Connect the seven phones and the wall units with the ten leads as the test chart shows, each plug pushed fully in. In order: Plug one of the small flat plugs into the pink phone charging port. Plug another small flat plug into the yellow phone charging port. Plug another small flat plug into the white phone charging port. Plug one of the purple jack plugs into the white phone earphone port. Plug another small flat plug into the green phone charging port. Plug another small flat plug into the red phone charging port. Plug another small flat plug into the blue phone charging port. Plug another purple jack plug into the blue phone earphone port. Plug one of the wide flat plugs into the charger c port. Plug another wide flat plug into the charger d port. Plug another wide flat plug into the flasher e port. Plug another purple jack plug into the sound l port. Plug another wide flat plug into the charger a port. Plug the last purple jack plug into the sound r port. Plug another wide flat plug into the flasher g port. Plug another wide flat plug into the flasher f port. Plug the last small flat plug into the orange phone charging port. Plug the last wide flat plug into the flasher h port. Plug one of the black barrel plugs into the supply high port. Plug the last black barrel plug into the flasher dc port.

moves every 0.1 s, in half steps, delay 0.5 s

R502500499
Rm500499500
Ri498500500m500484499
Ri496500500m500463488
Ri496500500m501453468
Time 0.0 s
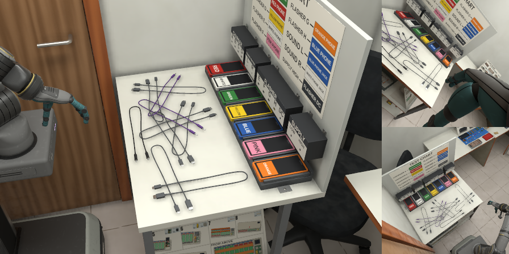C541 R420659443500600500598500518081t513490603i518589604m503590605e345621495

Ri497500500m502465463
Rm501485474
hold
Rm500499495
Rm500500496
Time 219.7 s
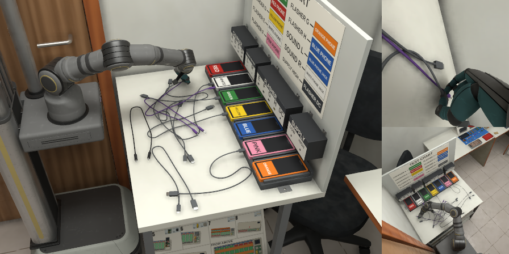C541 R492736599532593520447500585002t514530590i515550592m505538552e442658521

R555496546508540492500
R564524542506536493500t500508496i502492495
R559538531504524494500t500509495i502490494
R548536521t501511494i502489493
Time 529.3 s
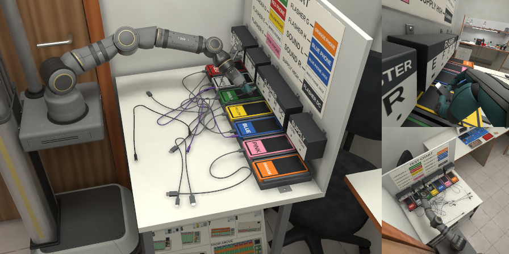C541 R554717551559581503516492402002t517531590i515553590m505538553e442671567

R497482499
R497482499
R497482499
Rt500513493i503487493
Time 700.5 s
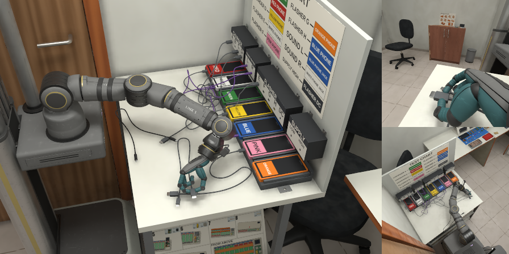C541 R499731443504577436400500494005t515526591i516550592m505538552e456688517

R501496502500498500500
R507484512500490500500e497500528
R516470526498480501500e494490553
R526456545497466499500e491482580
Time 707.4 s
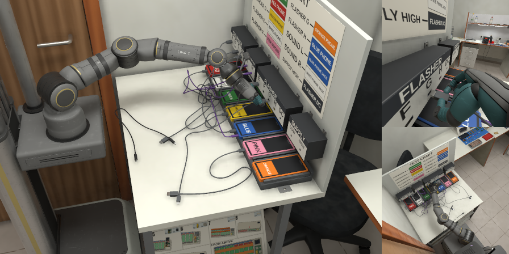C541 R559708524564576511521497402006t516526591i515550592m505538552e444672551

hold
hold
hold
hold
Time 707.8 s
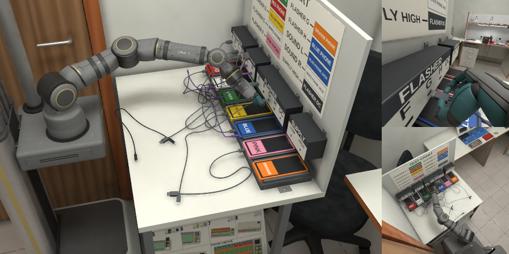C541 R559708524564576511521497402006t516526591i515550592m505538552e444672551

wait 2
R500498500
R501498502
R502498504
R503500501
R504500500
R506500499
R507500501493500499500
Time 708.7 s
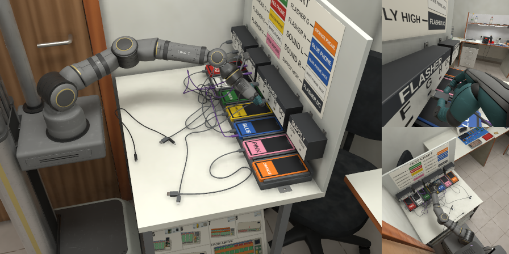C541 R559708524564576511521497402006t516526591i515550592m505538552e444672551

R507500501486498497500
R508500503481498495500t500509496i502491495
R506500504483500496500t500511495i502489494
R506500504495500498500t501512495i503488493
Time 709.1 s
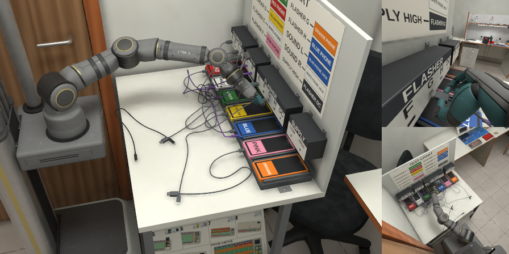C541 R560708524564576511521497402006t516526591i515550592m505538552e444673550

R505502502510500502500t502514494i503486492
R505502502524500505500t502515493i501485491
R505502502529498507500t504516492i499484489
R504502500529498507500i502483489
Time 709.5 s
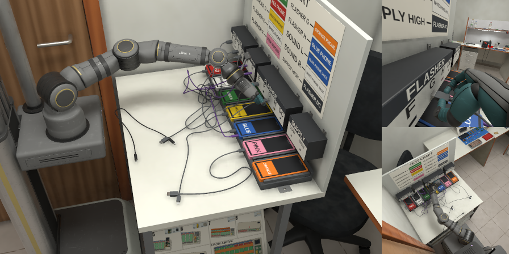C541 R561708524565576507521490403006t515526590i515550592m505538552e444675550

R503500501524498505500
R503500501510500502500t504517491
R503500501496500500500
R504500500486500497500
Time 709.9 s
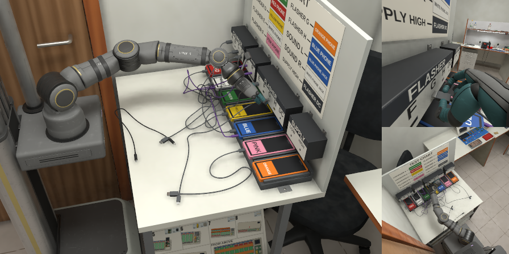C541 R561708525564576510521495402005t513527590i516551592m505538552e445674548

R504500500483500496500
hold
hold
hold
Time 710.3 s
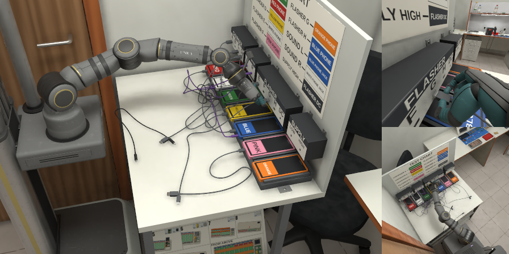C541 R561708525562576519522507403005t513526591i515550592m505538552e446671546

hold
hold
hold
R502500499488500497500
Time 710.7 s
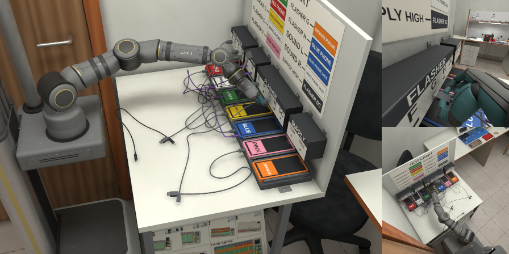C541 R561708525564576512521498402005t513526590i515551592m505538552e446673548

R500500500478500494500
R500500500471500493500
R501500502474500496500
R502500499493500499500
R504500498514500503500
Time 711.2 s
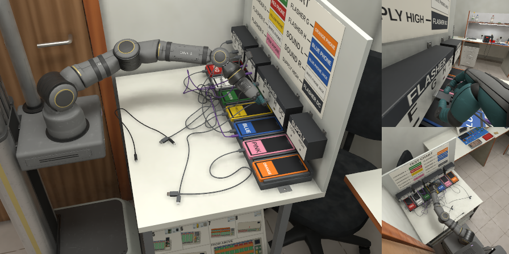C541 R561708525564576512521498402005t513526590i515551592m505538552e446673548

R504500498534500507500
R506500498542500510500
R504500498539500509500
R504498498532498508500
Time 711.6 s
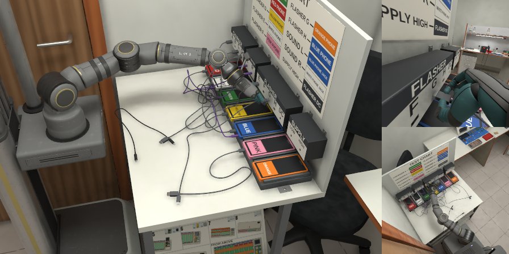C541 R561708525566575501521482404005t514526590i515550592m505538552e444678551

R504500500512498503500
R504500500493498499500
R505500502481500495500t505517491
R506500504478500494500
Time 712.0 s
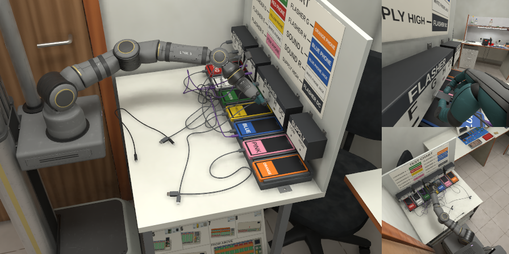C541 R561708525564576512521498402005t514526591i515550592m505538552e445673548

R505500502485500496500
hold
hold
hold
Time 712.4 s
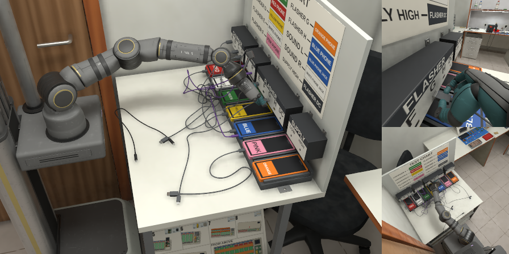C541 R561708525562576519522506403005t513526591i515550592m505538552e446671546

R504500500
hold
Rt505520489i504482488
Rt505522487i505480486
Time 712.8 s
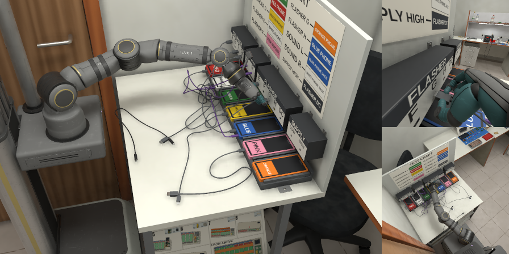C541 R561708525564576512521498402005t514526591i515550592m505538552e446673548

R504500498t505523486
R506500498
R508500499i505480485
R511500500
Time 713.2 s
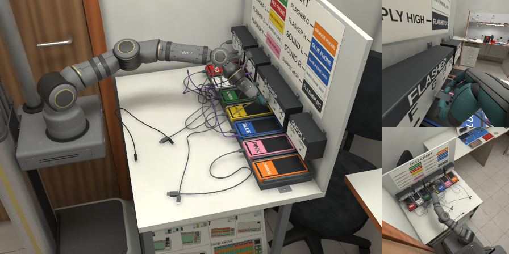C541 R561708525564576512521498402005t514526591i515550592m505538552e446673548

R512500502
R512500502
R512502503
R512502502
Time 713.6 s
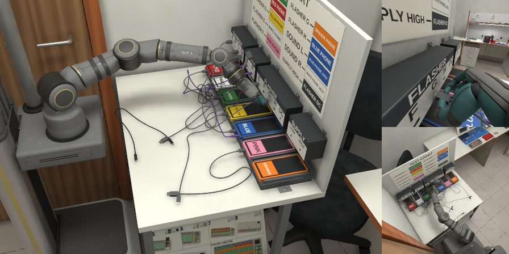C541 R561708525564576512522498402005t514526591i515550592m505538552e446673547

hold
R506500499
hold
hold
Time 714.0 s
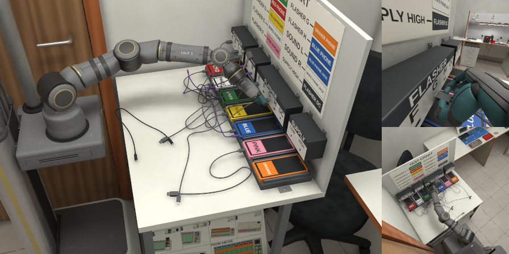C541 R562708525564576512521498402005t514526591i515550592m505538552e446674547

hold
hold
R506500499
hold
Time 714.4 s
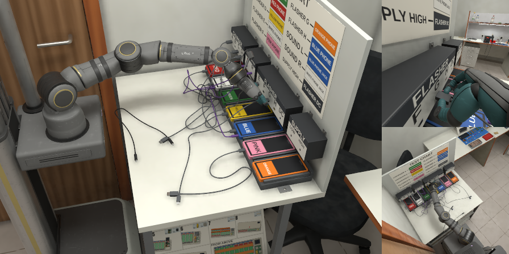C541 R563708525564576512521498402005t514526591i515550592m505538552e447674546

R508498499
hold
R508500499
hold
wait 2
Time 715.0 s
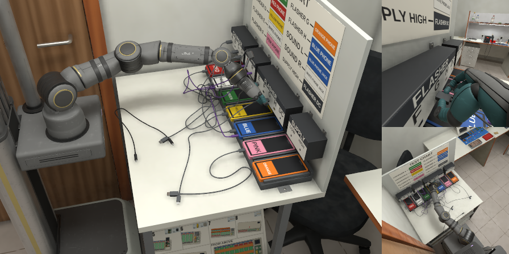C541 R563708525564576512521498402005t514526591i515550592m505538552e447674546

hold
R504500500t504515492i503487492
R502500499t501503499i501497499
R500500500t500499500i500501500
Rt500498500i500502500
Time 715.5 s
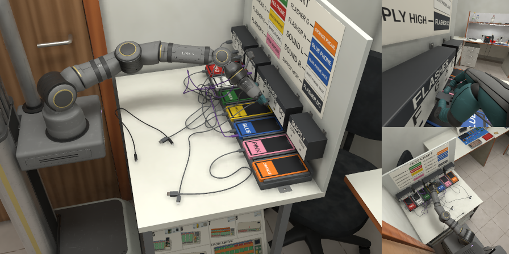C541 R563708525564576512521498402005t514526591i515550592m505538552e447674545

R493500499t500497500i500502500
R485502496t500497500i500502500
R476502495t500496500i499506500m500499503
R472504495t500498500i499505500m500499506e477492534
R478504494t501500500m500499507e481496526
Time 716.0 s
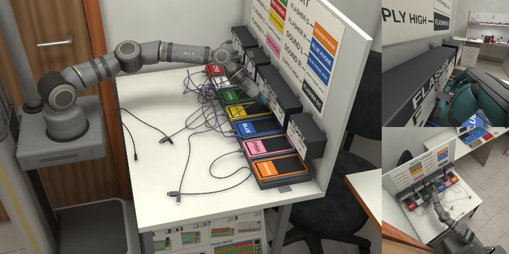C541 R563708525564576512522498402007t513525591i515552592m505538552e447674546

Rm500500506e490500513
Rm500500504
hold
hold
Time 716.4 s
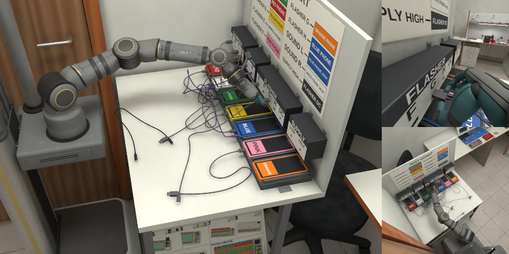C541 R560708525564576512522498402013t513521591i515556592m505537554e445672549

R499498498m500500501
hold
hold
hold
hold
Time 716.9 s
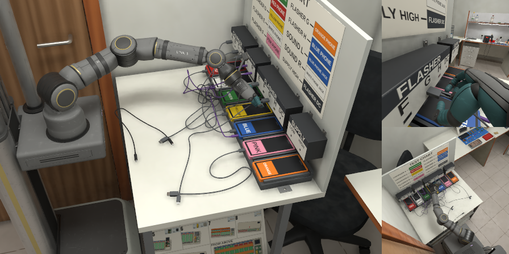C541 R558709524564576512522498402013t514522591i514558592m505537562e443672552

hold
R500498500
R497488499
R495476498
R484462494
R475456493
R477466492
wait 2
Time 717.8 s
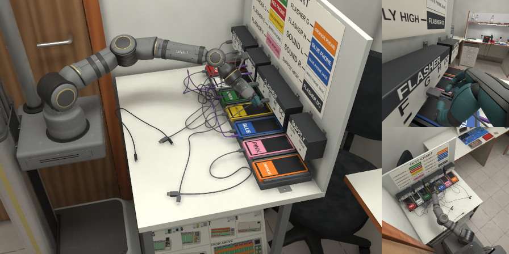C541 R558708524564576512522498402013t514522591i514558592m505536562e442672552

hold
hold
B500499500
B500491500
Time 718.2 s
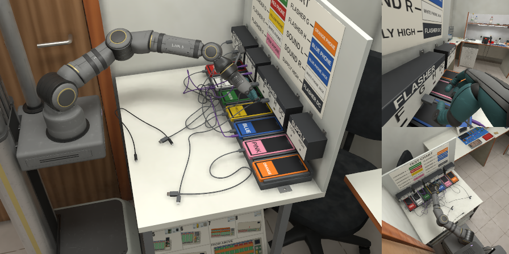C541 R554702523564576512522498402013t514522591i514558592m505536562e439667554

B500478500
R501500493500500500500 B500469500
B500471500
B500483500
hold
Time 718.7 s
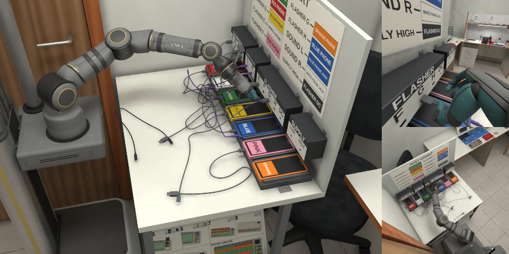C541 R554701523564576512522497402013t514522591i514558592m505536562e439666552

hold
hold
hold
hold
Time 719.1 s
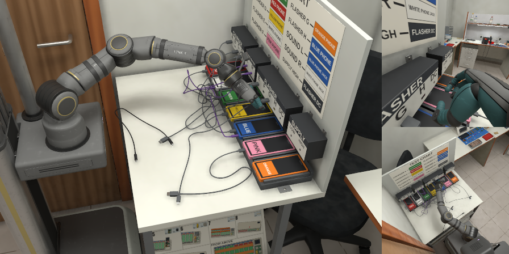C541 R557701511564576512522498402013t514522591i514558592m505536562e441666543

R488496492497502512500t500498500i500501500
R475494482494504527500
R458492468492506543500
R445494452491508554500
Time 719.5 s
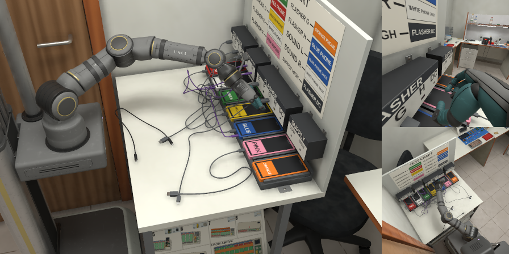C541 R557701511564576512522497402013t514522591i514558592m505536562e442666542

R433496440491508560500
R424500430490508563500
R417506423490508563500
R412510416490508563500
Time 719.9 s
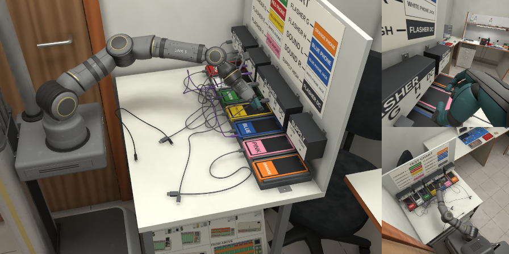C541 R553701509554584509520497402015t514520591i514559592m505537562e442664540

R407516409493508564500
R405522406493510564500
R404530404493510564500
R404536404493510564500
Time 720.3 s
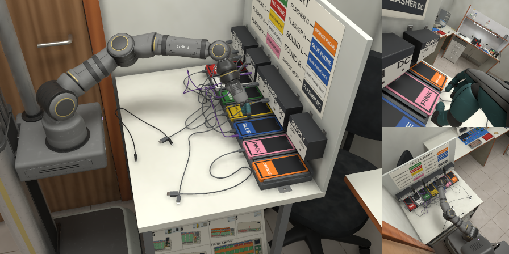C541 R541701499525597502517498401015t514520591i514559592m505537562e444662535

R404544404495508563500e526530474
R406548403496508563500
R410556406496508563500
R410564408497508560500
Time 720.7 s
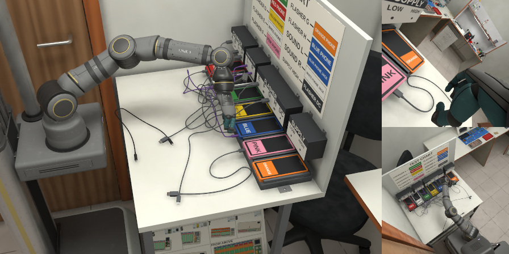C541 R522705482484599497512499401015t514520591i514559592m505537562e448661528

R415574413498508551500
R417578418498506540500
R430572434
R449558452
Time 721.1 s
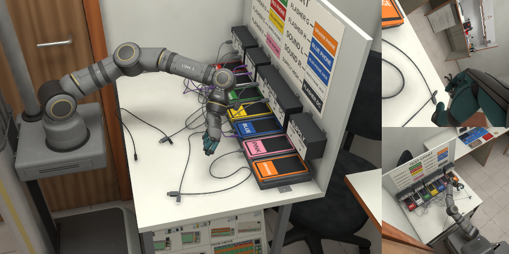C541 R504713466448585496507500400015t514520591i514559592m505537562e452666523

R471534473499500503500
R486516488
hold
hold
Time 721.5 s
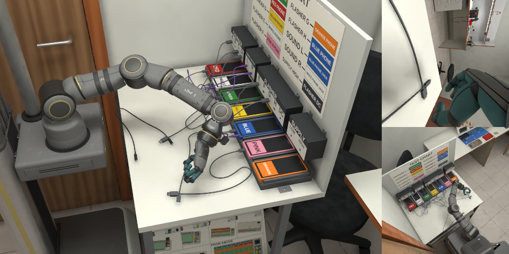C541 R491724453429570498503500400015t514520591i514559592m505537562e455672520

hold
hold
hold
hold
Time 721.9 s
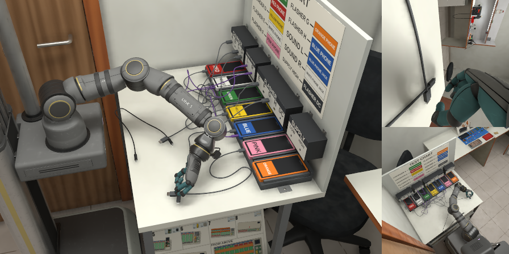C541 R485730448427568498503500400015t514520591i514559592m505537562e456675520

R488510498
R480522498
R478532499
R484532498500502500500
R493528499
R497522499
R500516500
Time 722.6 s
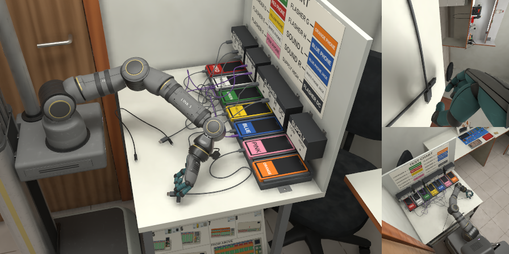C541 R484731448427568498503500400015t514520591i514559592m505537562e455675520

R500512500
R503506501
R504502500
R506500499
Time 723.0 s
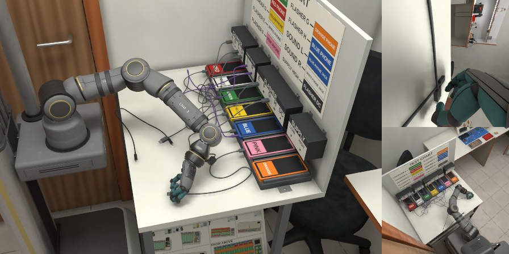C541 R482737448427568498502500400015t514520591i514559592m505537562e455677521

R508500499
R508500499
R508500499
R504502500
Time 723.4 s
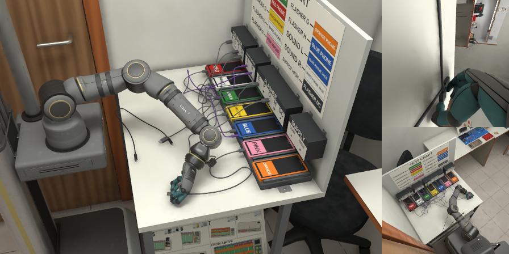C541 R482738448427568498502500400015t514520591i514559592m505537562e456678521

Ri500500499
hold
hold
R500502500t501499500
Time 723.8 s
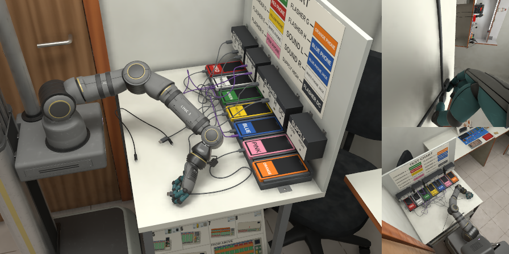C541 R483738448427568499502500400015t514520591i514559592m505537562e456678520

hold
hold
hold
Ri500501501
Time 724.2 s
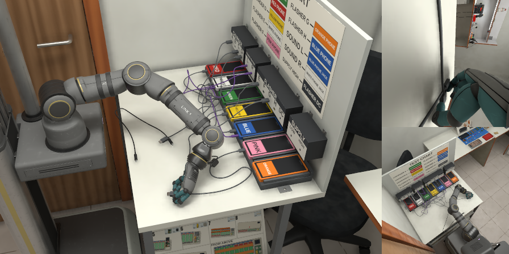C541 R483738448427568499502500400015t513520590i514559591m505537562e456678520

Rt501503501i500498501
Rt501504501i500496501
Rt501504500i500495500
Rt501503500i501495500
Rt501503500i501495500
Ri501495500
Rt501502500i501495500
Rt501503500i501495500
Ri501495500
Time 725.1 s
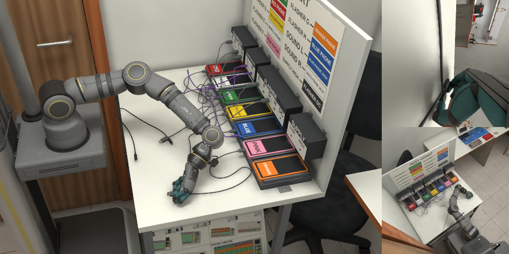C541 R484738448427568498502500400011t514523591i514556592m505537562e456678520

Rt501502499i501496498
Rt501508495i502490494m500500498
Rt502514492i503485491m500500497
Rt502515492i503485491
Rt502516492i503484491m500500497
